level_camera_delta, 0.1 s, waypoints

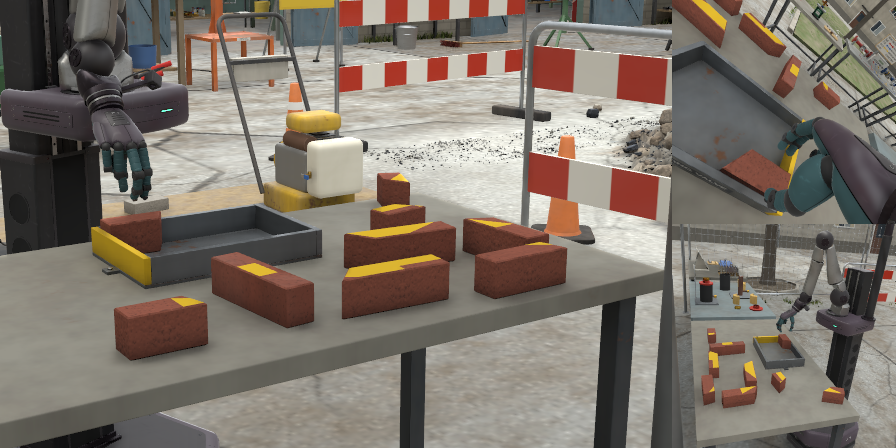R -348 422 1856, 0 100 -1, 54 -1 -84, 52, tips 15 13 124, 24 80 126, 6 80 126, -10 40 66, -22 39 59. Base. Camera 1340, 0 25 97, 100 0 0

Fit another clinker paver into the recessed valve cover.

R500500499501500500501t500500500i500500500m500501500r500501500l500500500 B572536500
